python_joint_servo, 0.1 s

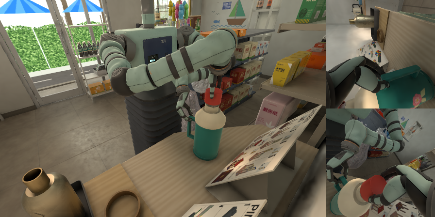R joints 70 33 -40 79 -116 115 86, 465 -54 312, 0 0 -100, -39 92 0, 49, tips 12 10 105, 18 72 105, 3 72 105. L joints 68 23 -88 118 34 -89 54, 378 -73 159, 69 16 -70, -22 98 0, 12, tips 13 -24 105, 19 -49 105, 4 -49 105. Torso joints 392. Base. Camera 746 -506 559, -68 52 -53, 63 78 -4
right.servo_j([1.230, 0.581, -0.695, 1.373, -2.023, 2.007, 1.500])
right.gripper.move(0.049)
right.move_thumb(0.012, 0.010, 0.105)
right.move_index(0.018, 0.072, 0.105)
right.move_middle(0.003, 0.072, 0.105)
left.servo_j([1.192, 0.404, -1.533, 2.060, 0.593, -1.557, 0.948])
left.gripper.move(0.012)
left.move_thumb(0.013, -0.024, 0.105)
left.move_index(0.019, -0.049, 0.105)
left.move_middle(0.004, -0.049, 0.105)
torso.move(0.392)
base.move(0.000, 0.000, 0.000)

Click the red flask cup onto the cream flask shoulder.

right.servo_j([1.213, 0.576, -0.702, 1.372, -2.027, 1.992, 1.496])
right.gripper.move(0.035)
right.move_thumb(0.016, 0.052, 0.090)
right.move_index(0.017, 0.042, 0.098)
right.move_middle(0.004, 0.054, 0.101)
left.servo_j([1.193, 0.405, -1.534, 2.058, 0.593, -1.553, 0.946])
left.gripper.move(0.000)
left.move_thumb(0.019, -0.064, 0.083)
left.move_index(0.015, -0.021, 0.088)
left.move_middle(0.004, -0.039, 0.100)
